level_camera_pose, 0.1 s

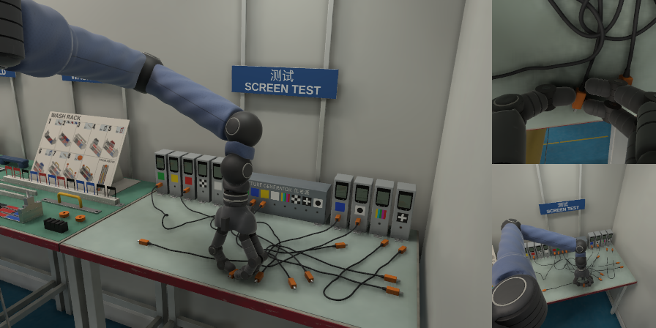R -21 540 816, -1 99 -15, 84 -7 -54, 10, tips 0 -9 158, 15 23 159, -15 23 160. Base. Camera 543, 0 30 95, 100 -2 0
R495635454499599485584493446010t500500500i500500500m500500500 B500500500

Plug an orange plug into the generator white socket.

R495635454499599485584493446001t500505495i500493497m500492496
